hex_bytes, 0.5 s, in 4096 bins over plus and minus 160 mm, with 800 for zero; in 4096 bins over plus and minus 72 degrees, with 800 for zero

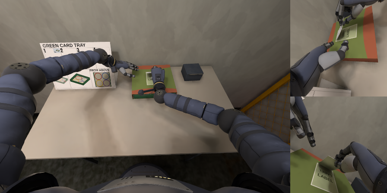R 53 535 573, -4 61 79, -3 -79 61, 0, tips 15 41 124, 22 51 125, 7 51 125, -10 43 56, -22 42 51. L -130 559 558, 0 100 0, -80 0 -59, 55, tips 78 -77 79, 26 -141 101, 4 -154 102, -18 -145 98, -40 -122 85. Base. Head 0 54. Camera 1461, 0 81 58, 100 0 0

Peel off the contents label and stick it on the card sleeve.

7FE6CE803800800800FFF8008008008008008008008008008008008008008008008008008008008008005F17CE82C859800800800800800800800800800800800800800800800800800
